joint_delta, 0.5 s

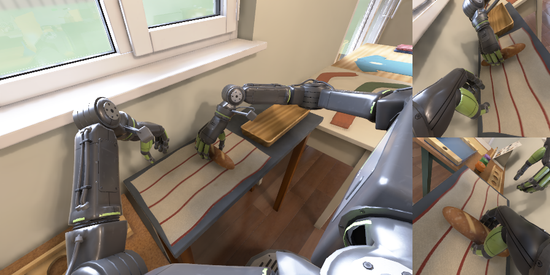R joints 69 27 -71 89 89 -66 -30, 484 -8 41, -1 0 -100, 9 100 0, 47, tips 15 14 124, 21 76 125, 4 76 125, -12 78 121, -28 77 110. L joints 65 38 -42 85 88 -88 -35, 534 179 137, 0 0 -100, -31 95 0, 33, tips 15 -23 124, 21 -71 125, 4 -71 125, -12 -72 122, -27 -74 109. Torso joints 401. Base. Camera 133 339 532, 57 -51 -64, -69 -72 -4

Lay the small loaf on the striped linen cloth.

R484477496464511498428485t500506500i500497500m500497499l500500500 L500500500500500500500501t500500500i500500500m500500500r500500500l500500500 B500500500
